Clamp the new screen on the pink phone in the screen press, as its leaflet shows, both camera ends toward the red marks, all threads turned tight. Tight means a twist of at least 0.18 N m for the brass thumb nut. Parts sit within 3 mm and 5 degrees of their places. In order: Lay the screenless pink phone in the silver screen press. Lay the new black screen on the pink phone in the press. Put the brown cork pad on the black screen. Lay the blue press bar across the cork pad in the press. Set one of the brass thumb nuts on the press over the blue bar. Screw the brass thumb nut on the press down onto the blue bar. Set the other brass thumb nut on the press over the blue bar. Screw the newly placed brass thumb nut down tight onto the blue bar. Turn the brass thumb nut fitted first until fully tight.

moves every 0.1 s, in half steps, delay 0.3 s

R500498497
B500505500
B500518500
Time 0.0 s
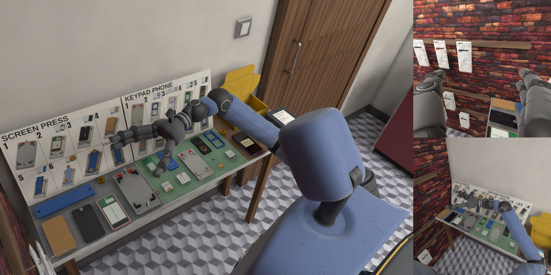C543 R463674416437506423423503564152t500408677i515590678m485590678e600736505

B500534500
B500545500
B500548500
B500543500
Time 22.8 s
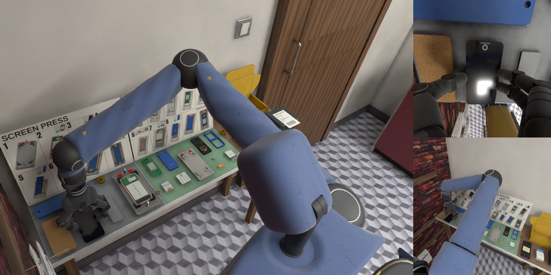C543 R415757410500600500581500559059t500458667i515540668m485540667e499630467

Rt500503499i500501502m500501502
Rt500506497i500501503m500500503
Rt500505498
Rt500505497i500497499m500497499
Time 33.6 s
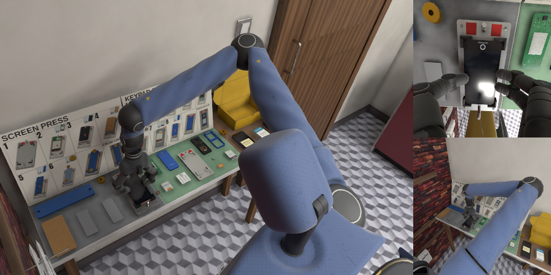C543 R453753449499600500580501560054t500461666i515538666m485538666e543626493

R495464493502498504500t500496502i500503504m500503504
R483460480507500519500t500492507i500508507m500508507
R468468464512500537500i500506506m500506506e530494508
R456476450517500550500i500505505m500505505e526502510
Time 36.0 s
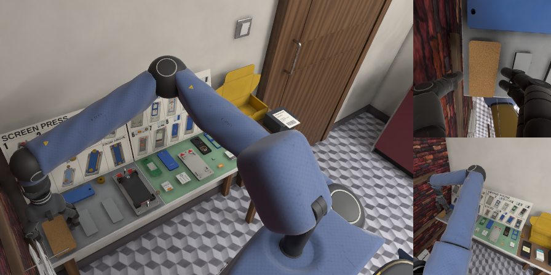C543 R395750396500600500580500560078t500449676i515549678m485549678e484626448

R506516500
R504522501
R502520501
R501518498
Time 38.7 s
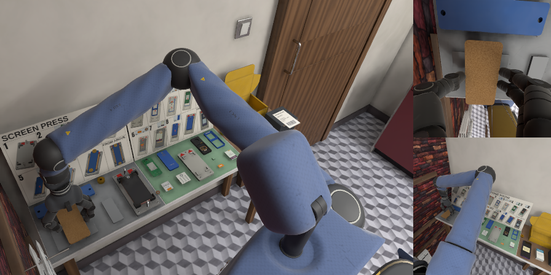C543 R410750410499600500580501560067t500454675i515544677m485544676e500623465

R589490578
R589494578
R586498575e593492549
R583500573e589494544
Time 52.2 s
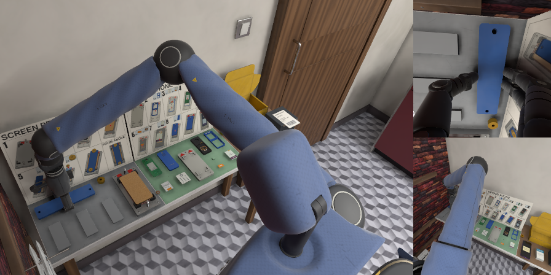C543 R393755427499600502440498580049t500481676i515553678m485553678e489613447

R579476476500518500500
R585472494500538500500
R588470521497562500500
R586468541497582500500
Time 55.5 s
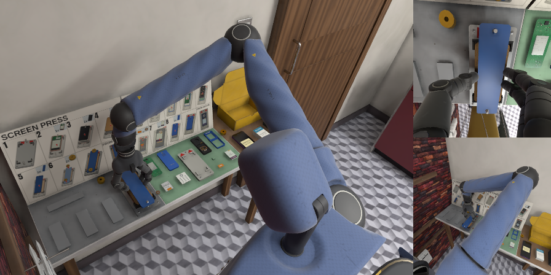C543 R448749447501600500581499559049t500481676i515553678m485553678e537615487

Rt500505499i500496500m500496500
Rt500499500i500499500m500499500
R500498497t500498500i500502500m500502500
R500494497t500497500i500503500m500503500
R501478496499500502500t500497500i500504500m500504500
R502460494500504503500t500490500i500495500m500495500
R505438488505520515500i500488500m500488500
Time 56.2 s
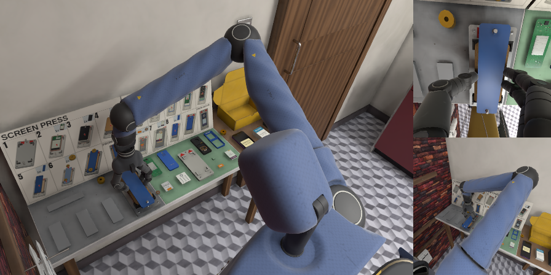C543 R448749447501600500581499559052t500479676i515554678m485554678e537615487

R508424478509538529500e572470515
R512418471510550540500i500488500m500488500e583468514
R514418469509558545500i500488500m500488500e576466508
R509422468504564546500i500488500m500488500e560474505
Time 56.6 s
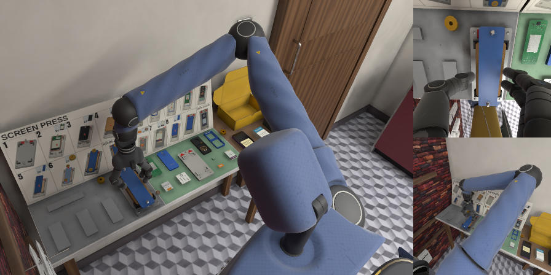C543 R448740445493600502586505551056t500471676i515548678m485549678e546610488

R505426470499566547500i500489500m500488500e543476500
R501438474493568544500t500504500i500499500m500499500e525480498
R499448480484568542500t500500501i500498500m500498500e514484493
R492468488476572537500t500502500i500499500m500498500e501494496
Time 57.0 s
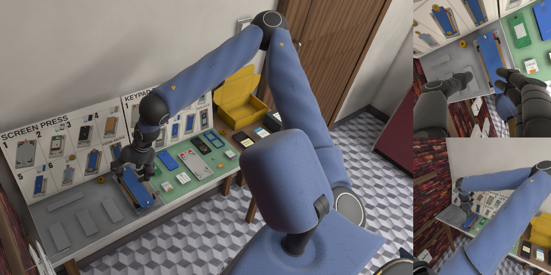C543 R450723440465592516594533511044t500469676i515535678m485535678e559602489

R483482495464578532500t500498500i500499500m500499500e492504501
R476498500457582528500i500497500m500497500e486516507
R475504504452584527500e486522509
R472516508450584520500e478530510
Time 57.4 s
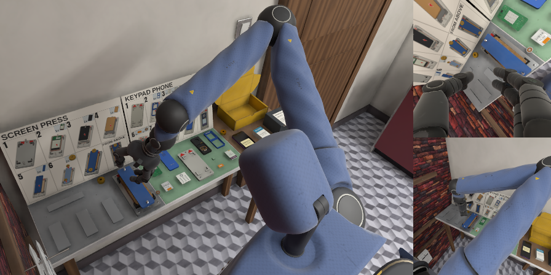C543 R449713437451583526573556460039t500471677i515532678m485532678e559600487

R468530515450584512500e470538511
R462550522452580500500e457550510
R459566528454576489500e450560512
R455576533456570480500e438566507
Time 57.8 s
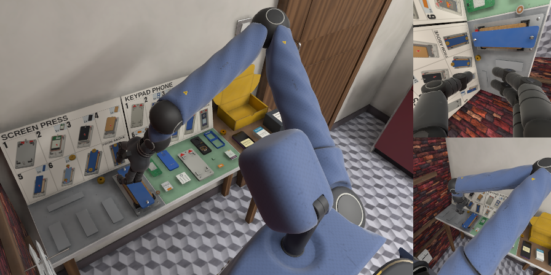C543 R443716439453584526523540411038t500469677i515530678m485530678e553605488

R456584536461566474500
R454584537465562470500e416570490
R454586537470560468500e410546475
R449568537477548475500e417536470
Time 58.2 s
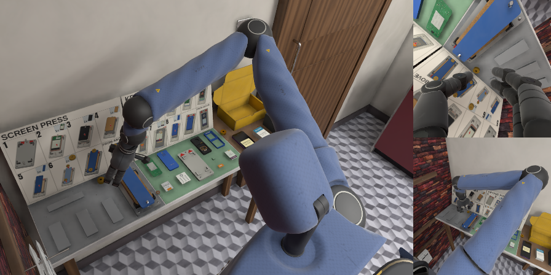C543 R435731445474595516472508404038t500469677i515530678m485530678e540618489

R444540533488526484500e435530475
R447518530495510493500
R455506524
R471504515
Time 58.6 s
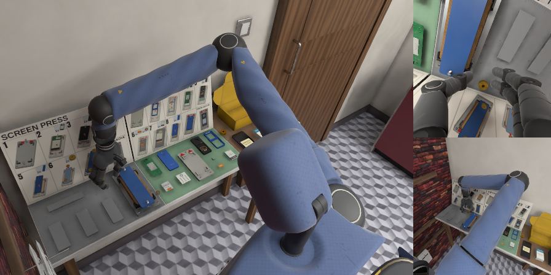C543 R425748453498600501439500421038t500469677i515530678m485530678e523626483

R488500505
hold
R500498497
hold
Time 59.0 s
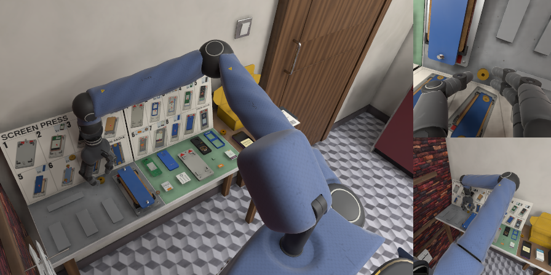C543 R417750458500600500437500422038t500469677i515530678m485530678e518628481

hold
hold
R500506497
R500516497
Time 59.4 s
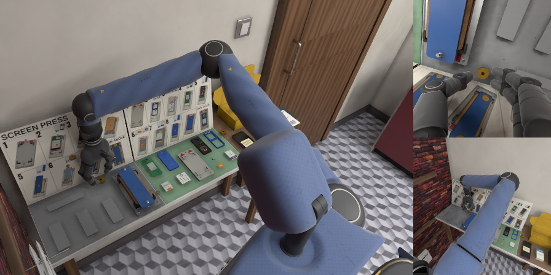C543 R417750458500600500437500422038t500469677i515530678m485530678e518628481

R500522497
R500520497
R501518498
R501516498
R500510497
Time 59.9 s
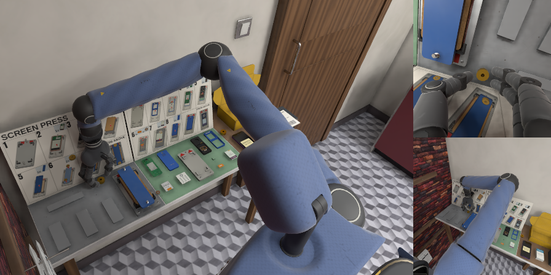C543 R417754458500600500437500422038t500469677i515530678m485530678e517631481

R500506497t500504500i500496500m500496500
hold
Rt500505500
Rt500505500i500496500m500496500
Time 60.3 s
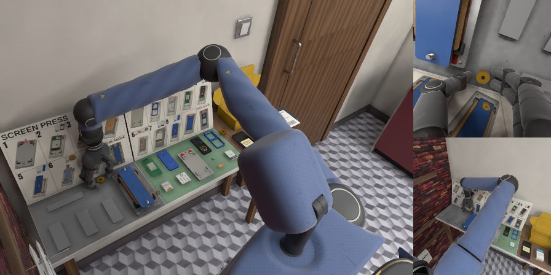C543 R417756458500600500437500422038t500469676i515529678m485529678e517632482

Rt500505500i500496500m500496500
Rt500505500
Rt500506499i500496500m500496500
R498506496499500502500i500496500m500496500
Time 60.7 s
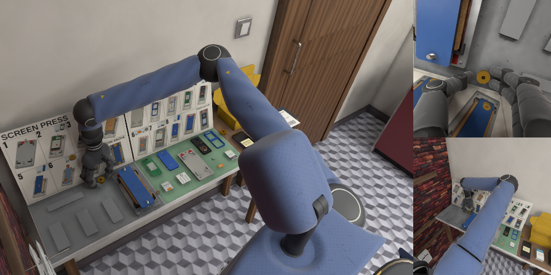C543 R417756458500600501437501422032t500471677i515525678m485526678e517632481

Ri500496500m500496500
Rt500505500i500496500m500496500
Rt500501500i500500501
Rt500499500i500501500m500496500
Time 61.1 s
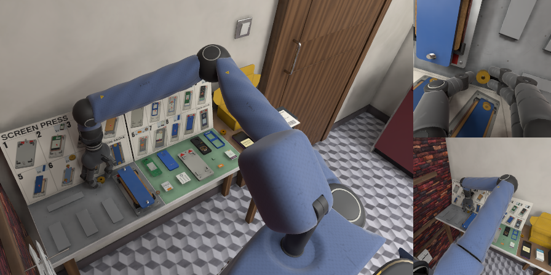C543 R417756458500600501437501422024t500475676i515521678m485521677e516632481

Rt500502500i500498500m500499500
Rt500508498i500495499m500496499
Rt500514495i500491497m500492497
Rt500515494i500489496m500491496
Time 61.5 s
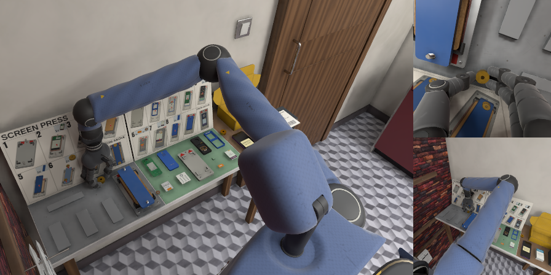C543 R417756458500600500437500422022t500475676i515520678m485519678e517632481

Rt500514495m500490496
Rt500512496
Ri500490497m500490497
hold
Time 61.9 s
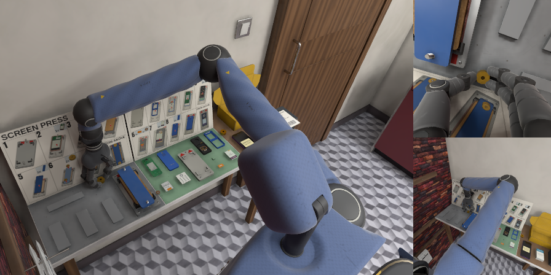C543 R417756458500600500437500422018t500478675i515519677m485518677e517632482

hold
R506490490
R516476479500496500500
R530466465500474500500e517468502
R544466453500448500500e521458500
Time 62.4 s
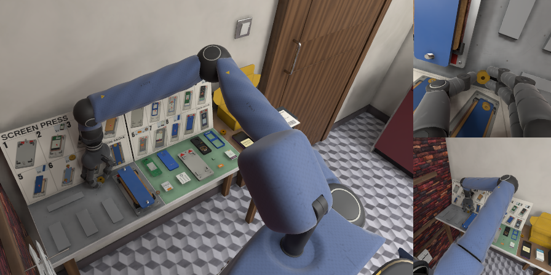C543 R417756458500600500437500422017t500478675i515519677m485518677e517632482

R545468457500422500500e524450497
R539470470500406500500e521452494
R536470481498398499500e519450490
R536472481500396497500e518450489
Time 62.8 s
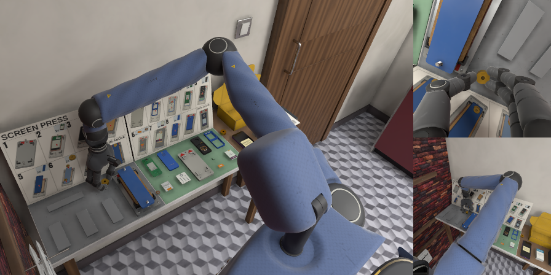C543 R425750450499600501467500405017t500478675i515519677m485518677e522623482

R534474479498398499500e518452489
R534476479498398499500e519452487
R534482479500398500500e518456486
R536484481500398500500e516460488
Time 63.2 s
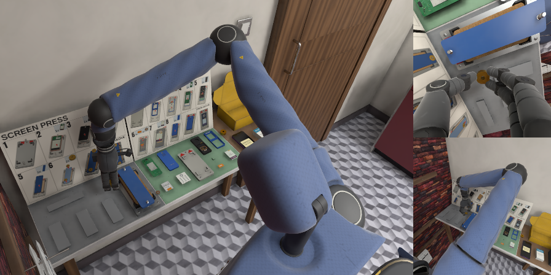C543 R433744446499600500541501409017t500478675i515519677m485517677e527611480

R536486481500396500500e516460488
R534486479500396500500e516460485
R535488478498398499500e515462483
R535488478498398499500e515464483
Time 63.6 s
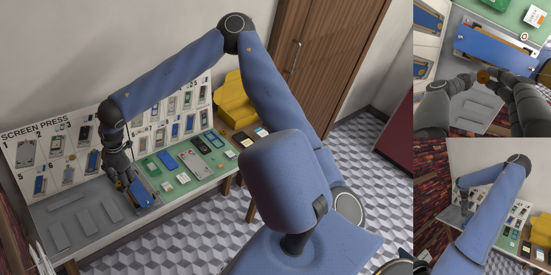C543 R440741443499600501592501462017t500478675i515519677m485517677e531601476

R536488481500396500500e515464483
R536488481500396500500e515464483
R537490479500398500500e513466482
R535492478500398500500e511468481
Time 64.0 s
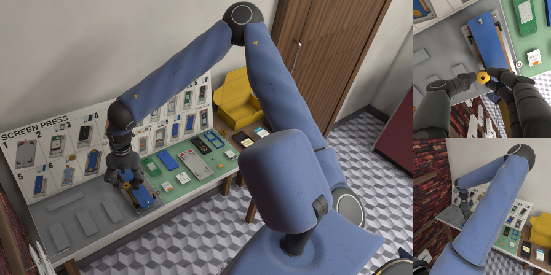C543 R448739439499600500593501536017t500478675i515519677m485517677e534592472

R534496479500396497500e509472481
R534498479498396499500e507474483
R537504479498398499500e506476484
R536504481500398500500e506478484
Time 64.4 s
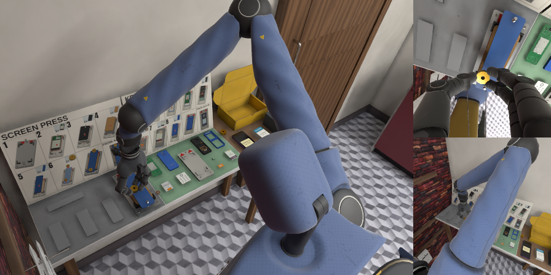C543 R455738435499600501543500590017t500478675i515519677m485517677e537584468

R534506479500400500500e505482486
R530504481500408500500
R523508486500430500500e506508511
R515514489498456499500e506532532
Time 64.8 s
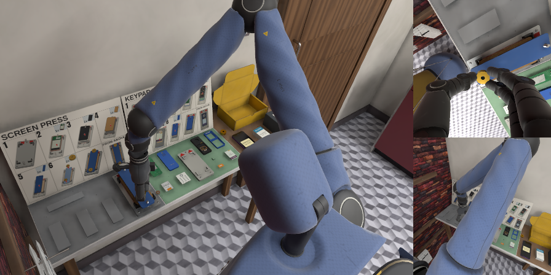C543 R463740431499600500470499595017t500478675i515518677m485517677e538579464

R507512495498480499500e503530530
R501506498e499516513
R498500496e499508504
hold
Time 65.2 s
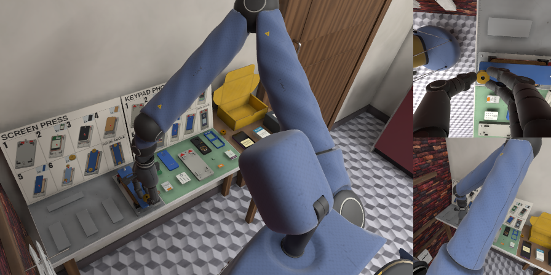C543 R466743430500600500438500578017t500478675i515518677m485517677e539581467

R501498496
R501500498
hold
hold
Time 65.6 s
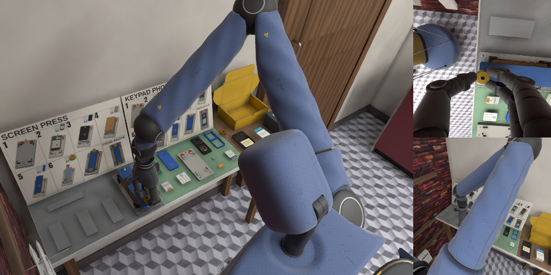C543 R466743429500600500438500578017t500478675i515518677m485517677e539582467

hold
R497502497
R497508497
R498510499
R498508499
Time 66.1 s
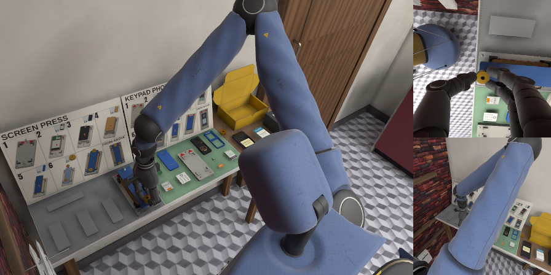C543 R466743429500600500438500578017t500478675i515518677m485517677e539582467

R500504497502498501500
R500500497
hold
hold
